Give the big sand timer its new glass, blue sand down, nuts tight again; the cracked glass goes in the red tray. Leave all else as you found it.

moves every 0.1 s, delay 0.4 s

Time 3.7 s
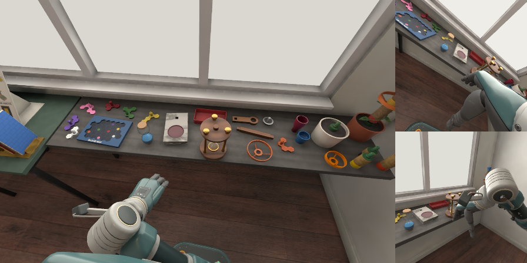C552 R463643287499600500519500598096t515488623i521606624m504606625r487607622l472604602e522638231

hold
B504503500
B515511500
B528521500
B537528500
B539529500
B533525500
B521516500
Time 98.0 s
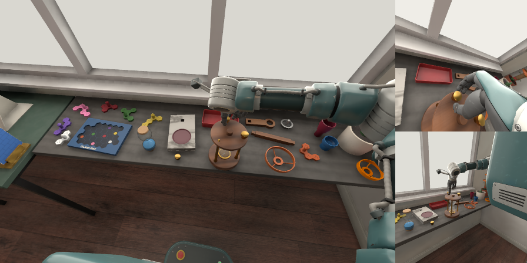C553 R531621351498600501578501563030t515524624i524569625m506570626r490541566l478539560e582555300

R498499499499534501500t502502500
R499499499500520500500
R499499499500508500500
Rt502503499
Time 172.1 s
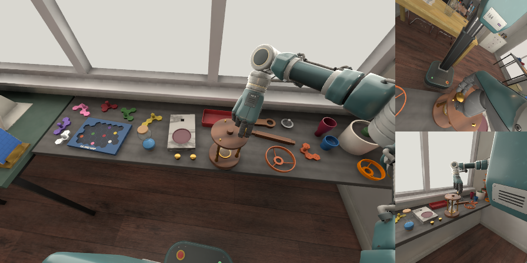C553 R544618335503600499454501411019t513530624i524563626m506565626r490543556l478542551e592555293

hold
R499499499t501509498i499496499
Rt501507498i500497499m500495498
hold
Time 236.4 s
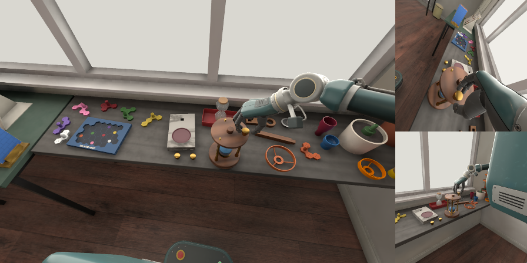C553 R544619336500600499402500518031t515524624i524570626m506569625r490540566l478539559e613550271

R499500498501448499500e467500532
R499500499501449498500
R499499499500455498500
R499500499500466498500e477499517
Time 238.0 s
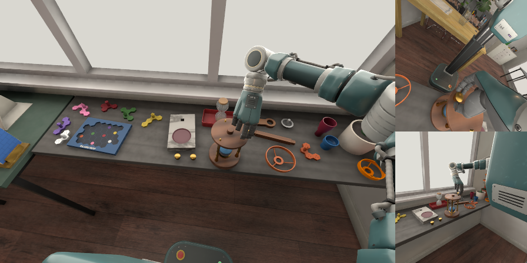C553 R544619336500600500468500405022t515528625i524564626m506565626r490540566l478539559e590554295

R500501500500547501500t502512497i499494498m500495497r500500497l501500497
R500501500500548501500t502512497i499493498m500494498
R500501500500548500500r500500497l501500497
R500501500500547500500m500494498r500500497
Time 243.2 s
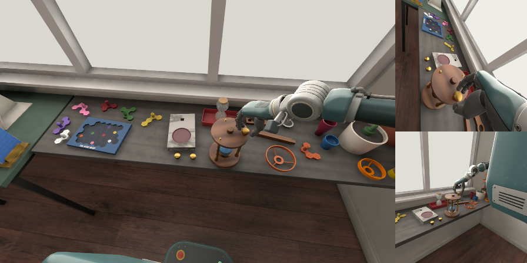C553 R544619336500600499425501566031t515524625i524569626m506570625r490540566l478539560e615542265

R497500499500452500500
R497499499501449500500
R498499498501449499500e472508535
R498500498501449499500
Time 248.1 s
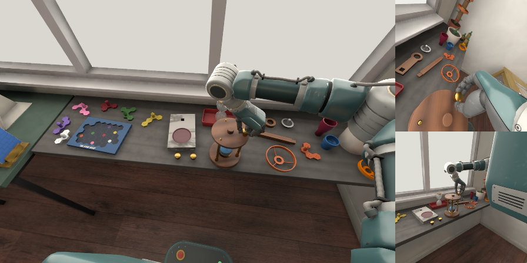C553 R544619336500600501597501475018t512529624i524562626m507563625r490543556l478542550e586555298

hold
R499500499500499500500t502508498i499496499m500498499
R499500499500498500500t500501500i500499500m500499500
R499500499500496500500t500499500i500501500m500501500
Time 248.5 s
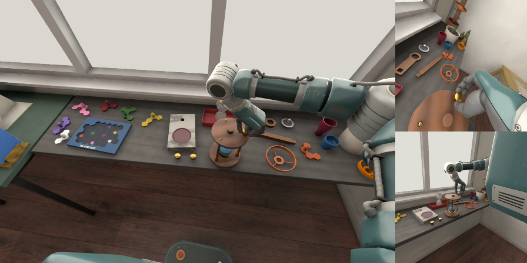C553 R544619336500600501597500474018t513529625i524562626m506562625r490543556l478542550e585555298

R499500499500492499500t500499500i500502500m500502500
R499500499500482499500t500498500i500502500m500503500e502480498
R499500499500472500500t500498500i500503500m500503500
R500499499500461500500t501496500i500506500m500505500r500498502l500499502
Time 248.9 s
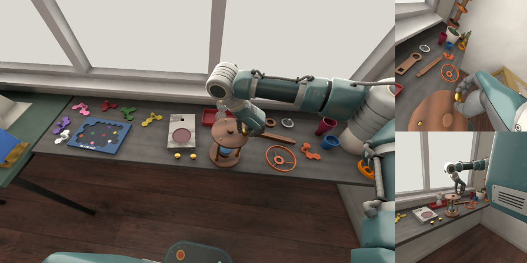C553 R544619336500600501597500477020t513528625i524563626m506563625r490543556l478542550e586555298

R500500499500453500500t501498499r500499503l501498505e523488483
R499499499501450499500i499503499r500498507l500499504
R499499500501449499500t501500500l501498504
R499499500500449499500m501500500l501499504e532492469
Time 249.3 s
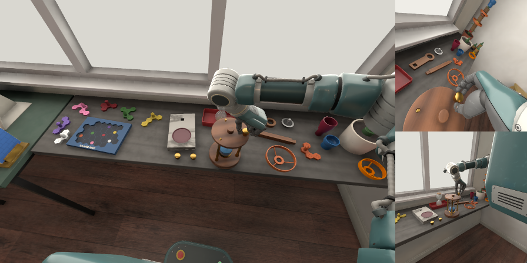C553 R544619336500600500598500518027t513525625i524567626m506567625r490542556l478541551e589548295

R499499499500450500500r500500502l501499504
R499499499500450500500i500499500r500500502e533497461
R500499500501450500500r500500502
R499498501501452500500r500500502e521497468
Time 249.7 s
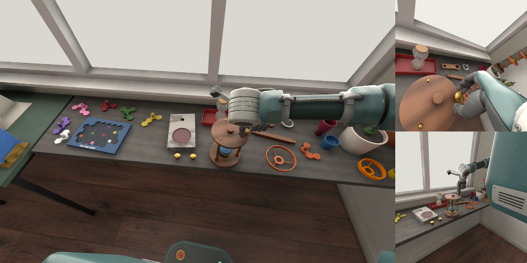C553 R544619336500600500559500581031t514524624i523570625m506569625r490540563l479539557e602544284

R499499500500456500500
R499499500500461500500
R500499501500468501500e503489491
R500499501501471501500
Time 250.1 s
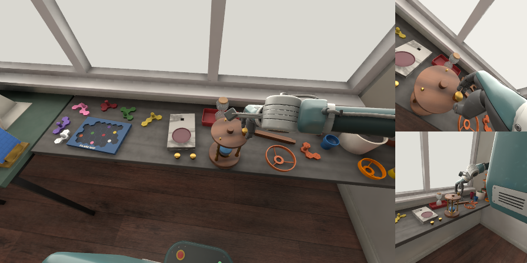C553 R543619336500600499488501599030t515524625i523569625m507569625r490540565l479539559e613542269

R499499501501472500500e502503498
R499499500500472499500e503517501
R499500500500470499500
R499500499500469500500
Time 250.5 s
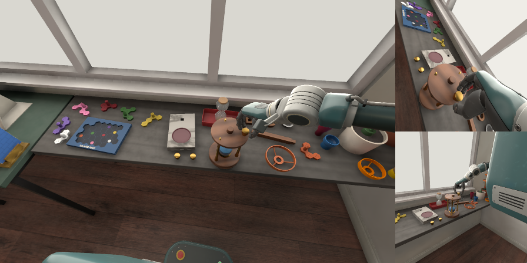C553 R544619336500600499440500580030t515524625i523569625m507569625r490540566l479539559e614538265

R498499499500465500500
R498499499501458500500e489516520
R497500499501452500500
R497499499500449499500
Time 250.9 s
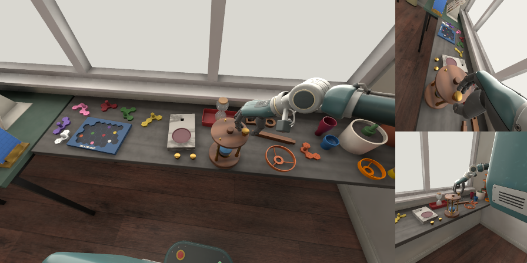C553 R544619336500600499412501547030t515524625i523569625m507569625r490540566l479539559e615546267

R497499498500449499500e472508535
R498500498501449499500
R499500498501449499500e466502534
R499500498500449499500
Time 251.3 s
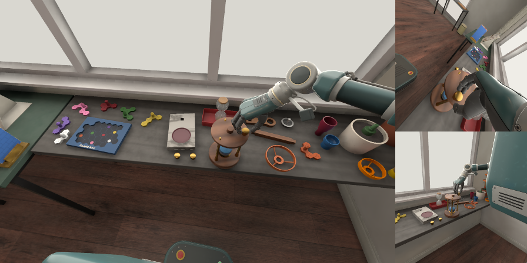C553 R544618336500600499402500480030t515524625i523569625m507569625r490540566l479539559e608552278

R499500499500455498500e469496524
R499501499501466498500
R499499499501479499500
R500499499500491499500
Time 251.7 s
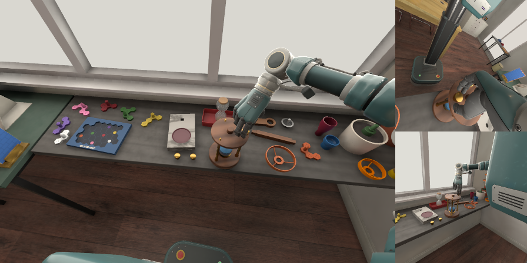C553 R544619336499600500443499418030t515524625i523569625m507569625r490540566l479539559e595554291

hold
hold
hold
R498500499500501500500t500506500i500496501m500496501
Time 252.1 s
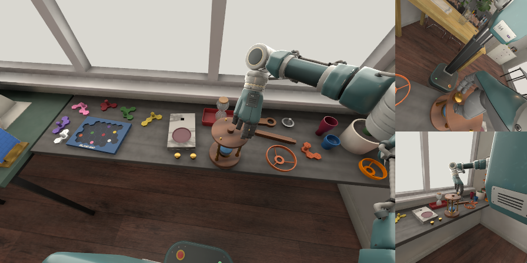C553 R544618336500600500474500403030t515524625i523569625m507569625r490540566l479539559e589552295

R499499499500503500500
R499499499500510500500t500506500i500495500m500495500
R499499499501519500500t501500500i500493500m500494500
R499500499500530500500i500493500m500494500
R500500500500540501500t501504499i500498499m500499499
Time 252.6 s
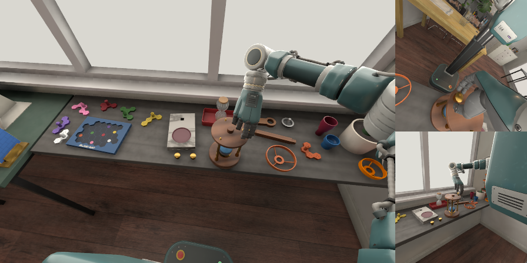C553 R544618336500600499472500404024t515527625i523566626m507566626r490540566l479539559e589552295

R500501501500545501500t501510498i499498498m499498498r500500499
R500501501500547501500t501514497i499496498m499496498r500500497l501500498
R500501500500547500500t502513497i499494498m499493497
R500501500500547500500i499492498r500500497l501501497
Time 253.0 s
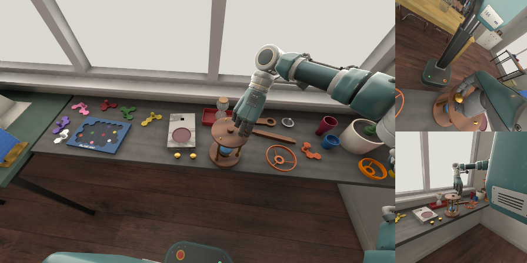C553 R544618336501600500435500424021t514527625i524562626m507563626r490540566l479539559e597554290

R500501500500547501500t502510497m500493497r500500497
R500501500500548501500t501511497l501500497
R500501500500547500500r500500497l500500498
R500501500501537500500
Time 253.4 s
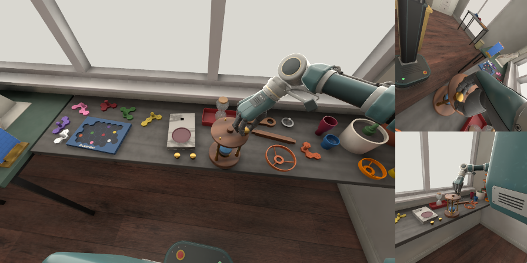C553 R544618336501600499401501484018t515531624i524564626m506564625r490540563l479539557e609555277

R500501500501525501500r500501497l500500498
R500501500500518500500
R500501500500516500500
R500501500500515500500m500494498r500501498l500501499
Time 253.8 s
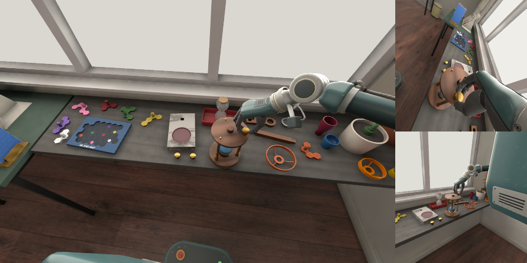C552 R544618336500600499412500547018t515530624i524564626m506564625r490540560l479539554e616551266

R500501500500515499500
R500502500500517499500
R500502499499528499500r499501499l500501499
R500502499499541499500
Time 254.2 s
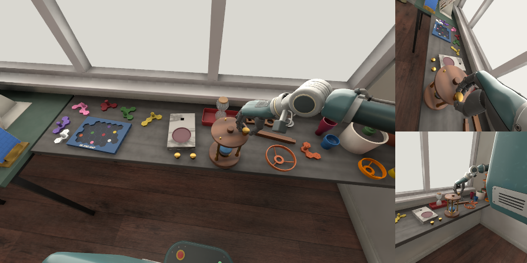C553 R544618336499600499427499568018t515530624i524563626m506563625r490541557l479540552e617549264

R500503500500547499500
R500502500500548500500
R500502500500548500500
R500502500499548499500
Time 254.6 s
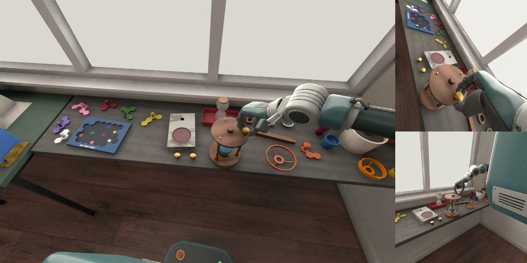C553 R543618336499600499461501592018t515530624i524563626m507563625r490542556l478541551e617549264

R500502500499548499500
R500502499499548499500
R500502499499548499500
R500502499499548499500
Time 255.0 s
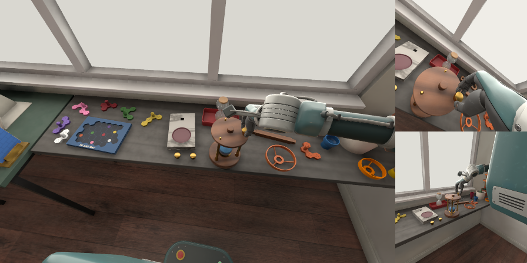C552 R543618336498600500530501595018t514529624i524562626m507563625r489542556l478541551e610553276

R500502498499548499500
R499502498498548499500
R499501498498547499500
R499501498499539499500
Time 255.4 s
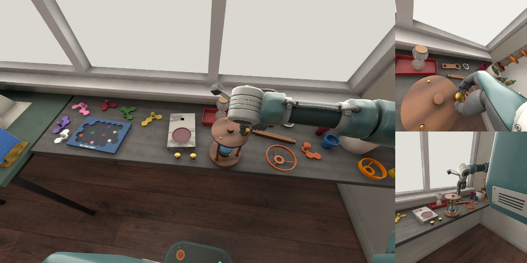C553 R544618337498600501585501553019t513529624i524562625m507563625r489542556l478541551e598558289

R499501498499529499500
R499500498499517500500t504513496i498495498m500495498r500501500l500501500
R499500498499507500500
hold
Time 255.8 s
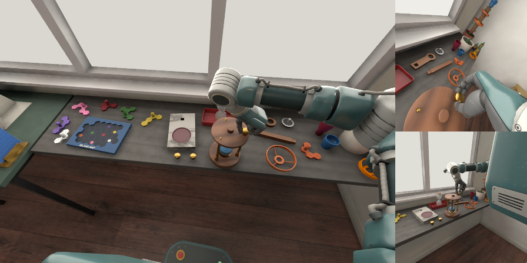C553 R544618336499600502599501489018t513529624i524562625m507563625r489542556l478541551e587556297

R499500498499500499500
hold
Rt502511498i499495499m500497499
R499500499499499500500t501505499i500498499m500499499
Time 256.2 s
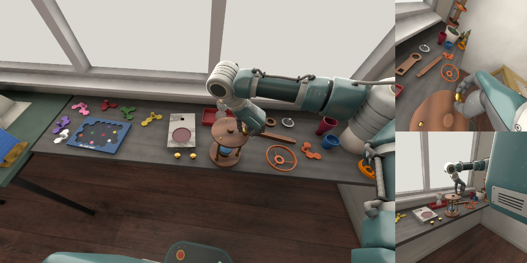C553 R544618336499600502597501474019t514529624i523562625m507563625r490543556l478542551e585555298

R499500499500498500500t500499500i500501500m500501500
R499500499500496500500m500501500
R499500499500494500500t500498500i500502500m500502500e499484500
R499500499500485499500t500498500i500502500m500503500
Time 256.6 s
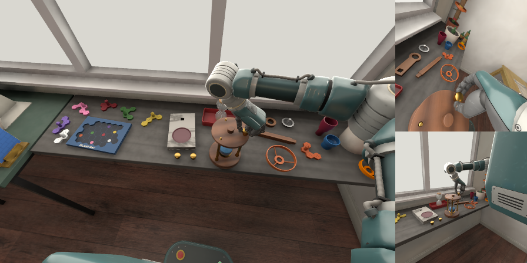C553 R544618336500600501597500475019t515529624i523563625m507563625r490543556l478542551e585555298

R499499499500474499500t500497500i500504500m500504500
R499500499500463500500i500504500r500499501l500499501
R500499500501454500500t500499500m500502500r500500503l500500503e522488484
R500499500501450499500r500499504l501499504
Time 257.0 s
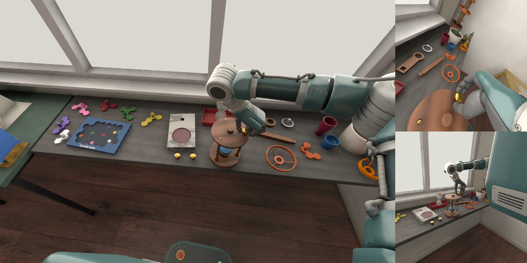C553 R544619336500600501599500487024t514526624i524565625m507565625r490543556l478542551e585551298

R499499499500449499500m500501500r500498507l501498505e531489474
R499500499500449499500l501499503
R499499499500449500500r500501503e534493464
R499499499500450500500r500500502l500500502
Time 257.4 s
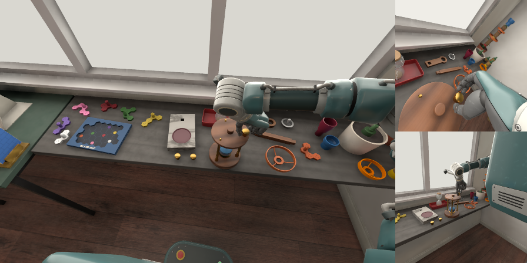C553 R544619336500600501587500550030t514524624i524569625m507568625r490542559l478541554e594547291

R499499500501450500500t501500500r500500502e529497462
R500499501501452500500
R500499500500455500500
R499499500500460500500e509491483
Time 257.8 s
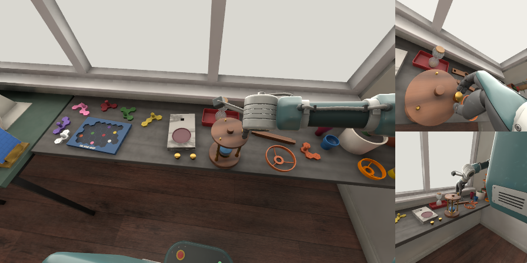C553 R544619336500600499528501596030t514524624i524569625m507569625r490541564l478540557e608543277

R499498501500467501500l501499501
R499498501500471501500
R500499501501472500500
R500499500501471500500e503514499
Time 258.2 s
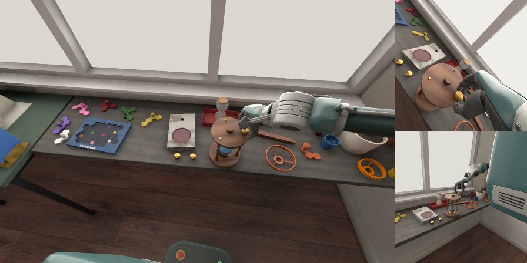C553 R543619336500600499461501592030t515524624i524569625m507569625r490541566l478540559e614541266

R499500499500471500500
R498500499500470500500
R497499499501466499500
R498499499501459499500
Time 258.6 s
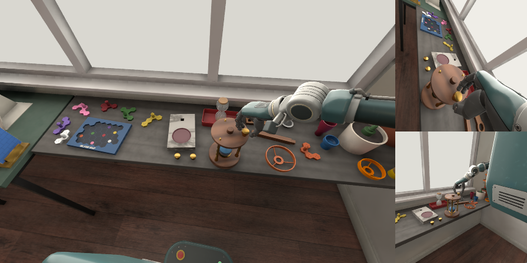C553 R544619336500600499426500567030t515524624i524569625m507569625r490541566l479539559e615541266

R498500499500453500500e484515526
R498500499500450500500
R497499499501448499500
R498499498501448499500e469504535
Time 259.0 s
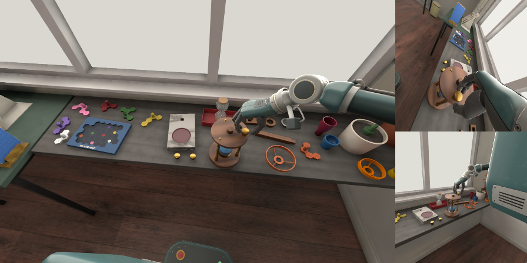C553 R544619336501600499402501522030t515524624i524569625m507569625r490541566l479539559e613550270

R498500498500449499500
R499500498500449498500e465499531
R499501499501453498500
R499499499501464498500
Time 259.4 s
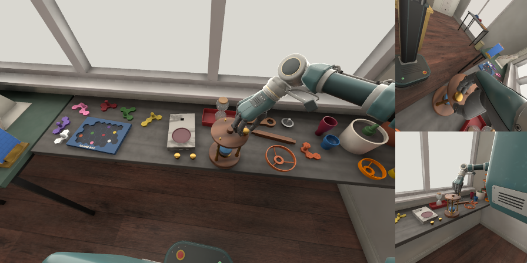C553 R544619336500600500414500448030t515524624i524569625m507569625r490541566l479539559e602553284

R499500499500477499500
R500500499500489499500
hold
hold
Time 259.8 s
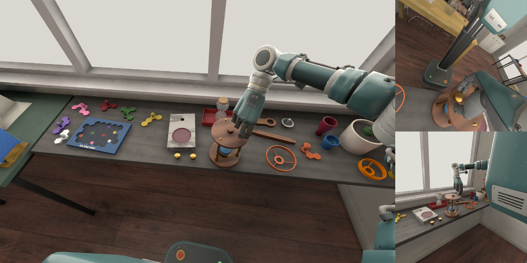C553 R544619335500600500465500406030t515524624i524569625m507569625r490541566l479539559e591553294

hold
Rt500505500i500496500m500496500
R499500499500502500500i500495500
R499500499500508500500t500505500i500495500m500496500
R499499499500518500500t500502500i500495500m500496500
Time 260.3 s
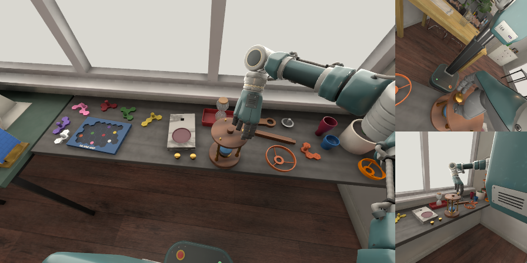C553 R544619336500600500474500403030t515524624i524569625m507569625r490541566l479539559e589553296

R499499499500528500500t500499500i500497500m500496500
R500500500500538500500t500501500i500499500m499500500
R499501500500544501500t501506498i499498499m499499499
R499501500500547501500t501510497i499496498m499496498r500500497l500500498
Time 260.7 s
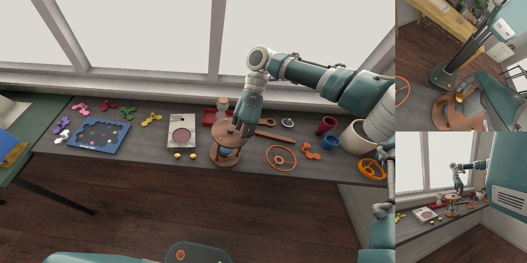C553 R544619336501600499461500408021t515528625i524564626m507565625r490541566l479539559e591554294

R500501500500547501500t501512497i499494498m500494498l501500497
R500500500500547500500r500500497
R500500500500547500500t501510498r500500497l501501497
R500501501501547500500i499493498
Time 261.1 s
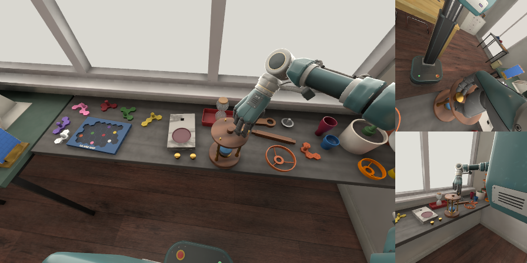C553 R544619336501600499415500448020t515529624i524563625m506564625r490541565l479539559e602556284

R500501501501547500500r500500497l500500498
R500501500500547501500r500501497l500500498
R501502500501546500500
R501502500502543498500r500501497l500501498
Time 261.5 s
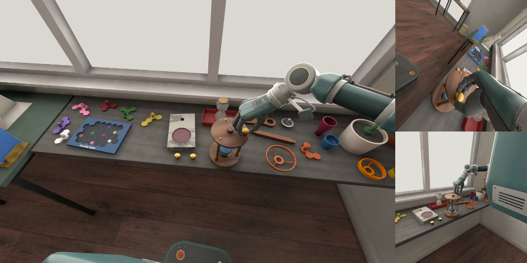C553 R544620336501600499401501516019t515530624i525564625m506564625r490541561l479540555e613556271

R501502500502544498500
R500502500499550501500
R500502500499553503500r500501499l500501499
R500502500500551501500
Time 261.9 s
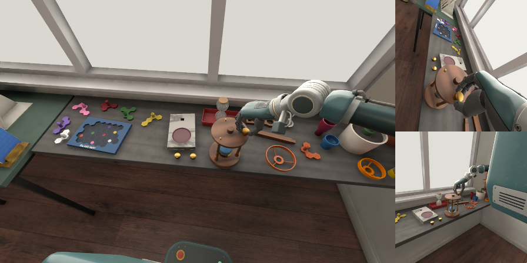C552 R544619336501600500433501574018t515530624i525563625m506564625r490541558l479540553e617550264

R500502500500549499500
R500502500499548499500
R500502500499548499500
R500502500499548499500
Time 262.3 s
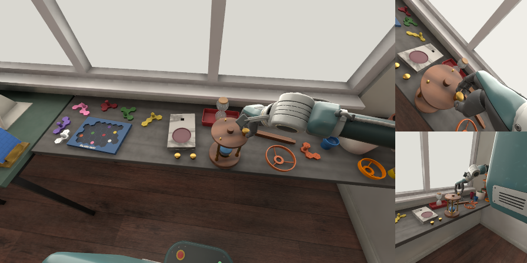C552 R543619336498600500500500600018t515530624i525563625m506564625r490542556l478541551e614554269

R500501499499548499500
R500501499499548499500i498496499m500497499
R500501498499548499500
R499501498498548499500
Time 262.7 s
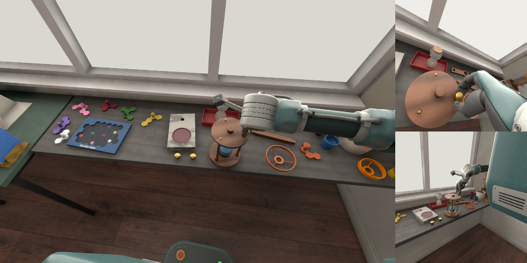C553 R544619336498600501558501581018t514529624i525562625m506563625r490542556l478541551e606557280

R499501498498546499500
R499501498499537499500
R499500498499526499500
R499500498499513500500
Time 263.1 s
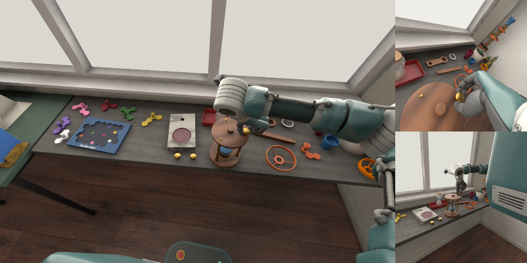C553 R544619336498600502599501515019t514529624i524562625m506563625r490542556l478541551e591562294

R499501498499504500500
Rt503511497
hold
R499500499500500500500
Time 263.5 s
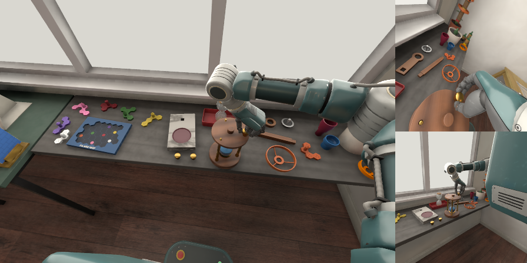C553 R544619336500600502597501475019t514529624i524562625m506564625r490542556l478541551e586556298

hold
hold
hold
R499500499500500500500
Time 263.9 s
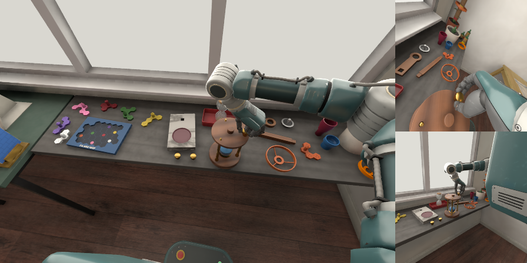C553 R544619336499600502597501474019t514529624i524563625m506564625r490542556l478541551e586556298

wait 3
R499500499499499499500
R499500499499498499500t501505499i500498499m500498499e498494502
R499501499499496499500t500499500i500501500m500501500
R499501499500492500500t500499500i500501500
R499500499500482500500t500498500i500502500m500502500e504487497
R499500499500471499500t500498500i500502500m500503500
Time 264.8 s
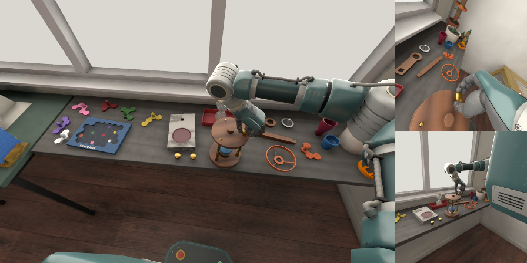C553 R544619336500600501597500475019t514529624i524563625m506564625r490542556l478541551e585555298

R499499499500460499500t500497500i500503500m500504500
R499498499500451500500i500503500e525486482
R500499499501446500500i500503500r500499504l500499503
R500499499501445499500e534489470
